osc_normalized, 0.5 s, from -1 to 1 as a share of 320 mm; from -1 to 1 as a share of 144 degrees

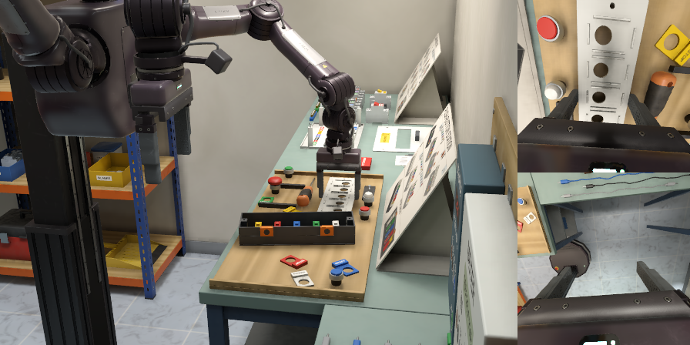R 381 -482 402, 0 0 -100, 0 -100 0, 110. L 524 299 36, 0 0 -100, -100 0 0, 83. Base. Camera 725 -1306 711, -24 91 -35, 97 24 -4

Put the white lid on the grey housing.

[-0.001, 0.001, 0.001, 0.000, 0.000, 0.000, -1.00, -0.024, -0.047, 0.160, 0.000, -0.001, 0.060, -0.34, 0.000, 0.000, 0.000]
